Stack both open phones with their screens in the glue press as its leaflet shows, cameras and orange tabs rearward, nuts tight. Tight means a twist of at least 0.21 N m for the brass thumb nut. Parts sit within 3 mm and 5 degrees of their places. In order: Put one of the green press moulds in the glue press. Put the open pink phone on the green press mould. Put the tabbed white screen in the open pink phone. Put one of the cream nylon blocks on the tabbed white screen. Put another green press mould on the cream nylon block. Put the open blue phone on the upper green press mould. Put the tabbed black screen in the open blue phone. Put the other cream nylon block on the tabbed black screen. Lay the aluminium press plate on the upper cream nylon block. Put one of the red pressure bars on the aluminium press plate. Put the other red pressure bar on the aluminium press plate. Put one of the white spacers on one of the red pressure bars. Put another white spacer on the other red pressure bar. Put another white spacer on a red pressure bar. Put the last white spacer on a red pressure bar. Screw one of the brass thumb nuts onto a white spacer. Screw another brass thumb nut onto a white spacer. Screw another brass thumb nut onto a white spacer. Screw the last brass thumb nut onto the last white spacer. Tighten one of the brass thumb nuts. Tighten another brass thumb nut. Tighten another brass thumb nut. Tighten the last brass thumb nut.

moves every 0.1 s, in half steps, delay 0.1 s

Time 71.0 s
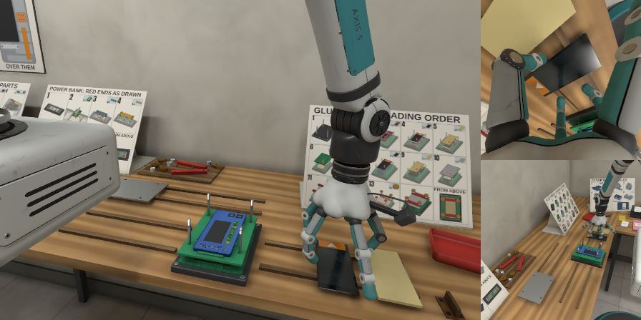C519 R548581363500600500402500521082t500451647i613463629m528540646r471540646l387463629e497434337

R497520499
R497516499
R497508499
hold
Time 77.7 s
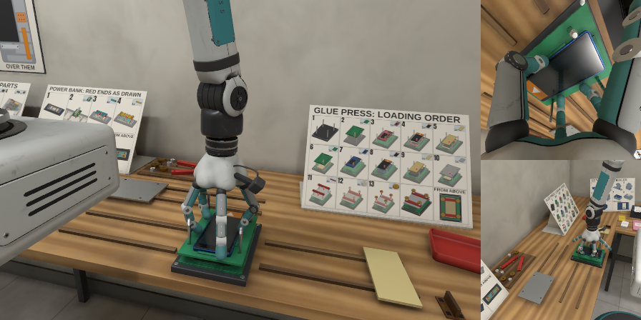C519 R492575375500600500402500521073t500455647i613464629m526536647r474536646l387463629e468418346

R542444490
R574446481
R599460476
R611474474
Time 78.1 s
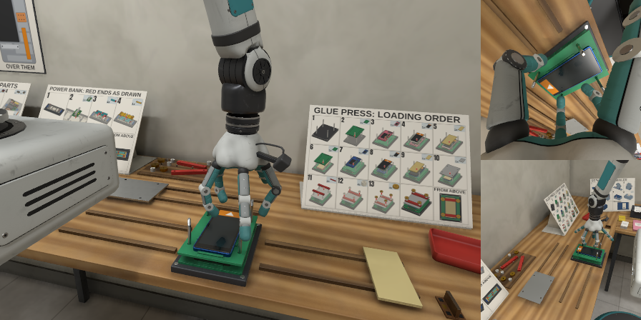C519 R504563372500600501402500521079t500452647i613464629m528539647r472538646l387463629e466413337

R618486472
R618494472
R618496472
R618498472
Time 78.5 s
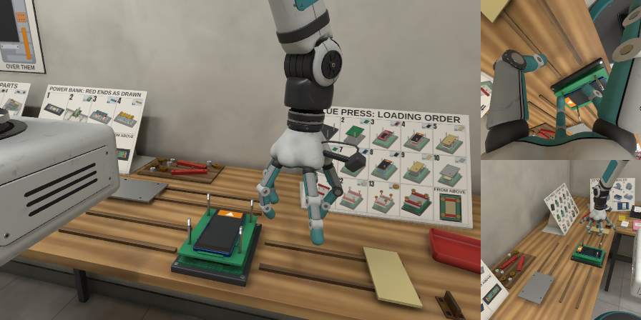C519 R530561366499600500402499521079t500452647i613464629m528539647r472538646l387463629e477416333

R613504473499502498500
R608510476
R600522478
R589534479
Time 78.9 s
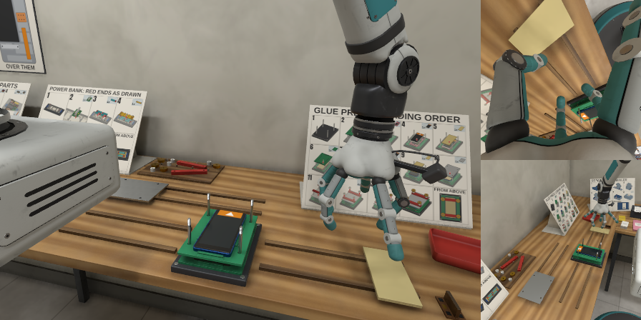C519 R556562360499600500402499522079t500452647i613464629m528539647r472538646l387463629e490425331

R570550481
R550560488
R527556494
R510544497
